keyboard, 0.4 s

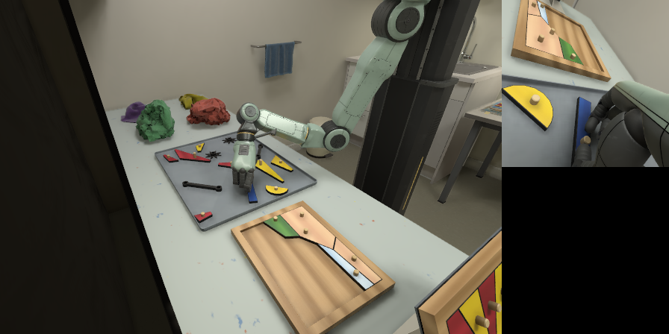R -17 554 756, 0 100 -3, -15 -3 -99, 10, tips 22 36 128, 23 77 130, 8 52 89, -13 48 79. Base. Camera 566, -1 53 85, 100 2 0

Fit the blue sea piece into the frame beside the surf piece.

> x7 thumb 0 5 0 index 0 -5 0
